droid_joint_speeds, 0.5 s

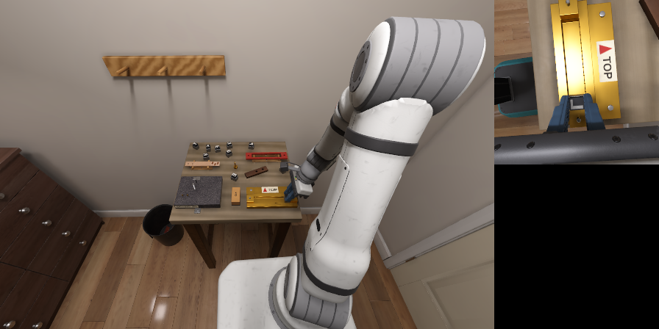R joints 19 19 138 33 33 45, 390 -42 46, 1 31 -95, 100 -6 -1, 20. Torso joints 498. Camera 2 144 678, 66 -5 -75, -7 -100 0

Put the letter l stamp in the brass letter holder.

[0.01, 0.02, 0.00, 0.01, 0.00, -0.03, 0.68, 0.000]
